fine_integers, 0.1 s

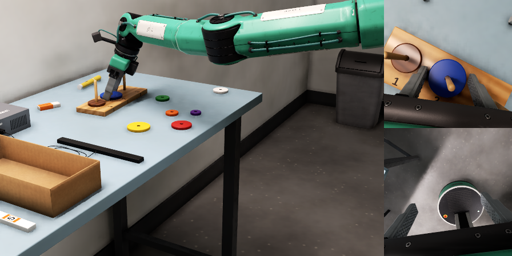R 575 58 316, 0 0 -100, 0 -100 0, 110. L 658 809 30, 15 35 -92, 92 -38 0, 71. Camera -890 985 510, 90 -25 -36, -26 -96 0
57492,5807,31593,31395,2,-33,11000,65754,80858,3037,-23976,-16038,-4802,7060

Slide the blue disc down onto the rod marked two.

57497,5806,31598,31406,1,-16,11000,65579,80875,5267,-23946,-16094,-4793,7059
